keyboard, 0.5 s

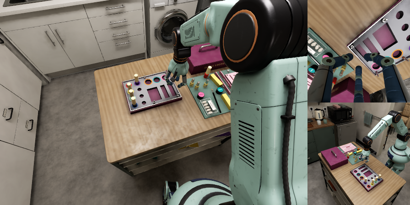R 114 577 471, 1 100 -2, -62 3 78, 32, tips 0 -24 147, 21 12 146, -21 12 147. Base. Head 7 59. Camera 700, 0 85 52, 100 0 0

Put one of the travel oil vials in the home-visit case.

> d107 f12 w35 i1 j1 x1
